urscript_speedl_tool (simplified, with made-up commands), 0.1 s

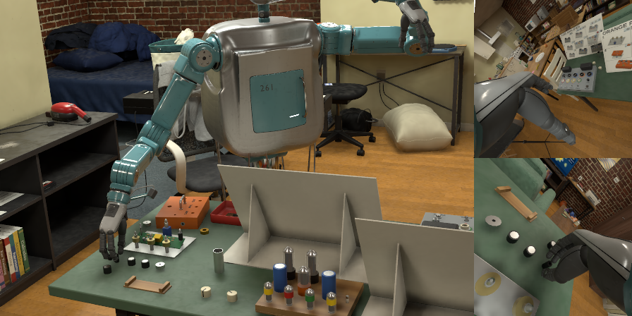R -380 781 1618, -1 100 0, -40 0 -92, 23, tips 15 28 125, 24 66 126, 7 66 125. L 516 315 1961, 0 100 0, -41 0 91, 96, tips 15 12 123, 21 -106 124, 4 -106 125. Base. Camera 807, -2 31 95, 100 6 0

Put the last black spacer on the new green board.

right: speedl(in_tool([-0.001, 0.000, 0.005, 0.00, 0.00, 0.00]), a=5)
right: rq_move(194)
right: set_thumb([0.000, 0.000, 0.000])
right: set_index([0.000, 0.000, 0.000])
right: set_middle([0.000, 0.000, 0.000])
left: speedl(in_tool([0.000, 0.000, 0.000, 0.00, 0.00, 0.00]), a=5)
left: rq_move(0)
left: set_thumb([0.000, 0.000, 0.000])
left: set_index([0.000, 0.000, 0.000])
left: set_middle([0.000, 0.000, 0.000])
set_base([0.000, 0.000, 0.00])
